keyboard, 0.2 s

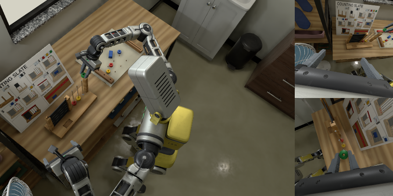R -120 1186 713, -31 89 -33, -74 0 68, 25. L -161 1046 253, -41 77 49, 77 0 64, 110. Base. Camera 2232, 17 88 44, 98 -18 0

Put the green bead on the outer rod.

R> a8 f7 s12 q2 x3
